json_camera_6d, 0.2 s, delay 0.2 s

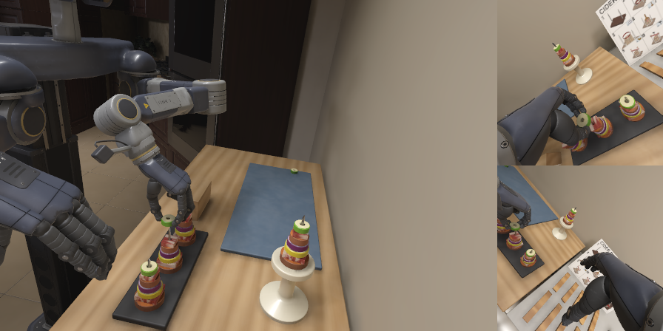R -230 107 346, -13 90 42, 98 4 21, 96, tips 15 -12 123, 21 106 124, 4 106 125, -13 107 122, -28 104 102. L -173 113 642, -12 90 41, -98 -17 8, 23, tips 15 -26 125, 24 -64 125, 7 -64 125, -10 -42 56, -22 -41 51. Base. Camera 542, 12 -90 -42
{"right": {"position": [-0.230, 0.107, 0.346], "rotation": [-0.173, -0.440, 0.881, 0.977, 0.038, 0.211], "gripper": 0.096, "thumb": [0.015, -0.012, 0.123], "index": [0.021, 0.106, 0.124], "middle": [0.004, 0.106, 0.125], "ring": [-0.013, 0.107, 0.122], "little": [-0.028, 0.104, 0.102]}, "left": {"position": [-0.173, 0.113, 0.642], "rotation": [-0.145, 0.397, -0.906, -0.982, -0.171, 0.082], "gripper": 0.023, "thumb": [0.015, -0.026, 0.125], "index": [0.024, -0.064, 0.125], "middle": [0.007, -0.064, 0.125], "ring": [-0.010, -0.042, 0.056], "little": [-0.022, -0.041, 0.051]}, "base": [0.000, 0.000, 0.000]}

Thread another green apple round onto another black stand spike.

{"right": {"position": [-0.230, 0.107, 0.345], "rotation": [-0.173, -0.439, 0.882, 0.977, 0.038, 0.211], "gripper": 0.096, "thumb": [0.015, -0.012, 0.123], "index": [0.021, 0.106, 0.124], "middle": [0.004, 0.106, 0.125], "ring": [-0.013, 0.107, 0.122], "little": [-0.028, 0.104, 0.102]}, "left": {"position": [-0.172, 0.128, 0.649], "rotation": [-0.145, 0.397, -0.906, -0.982, -0.171, 0.083], "gripper": 0.009, "thumb": [0.016, -0.036, 0.122], "index": [0.023, -0.058, 0.124], "middle": [0.007, -0.059, 0.124], "ring": [-0.010, -0.043, 0.056], "little": [-0.022, -0.041, 0.051]}, "base": [0.000, 0.000, 0.000]}
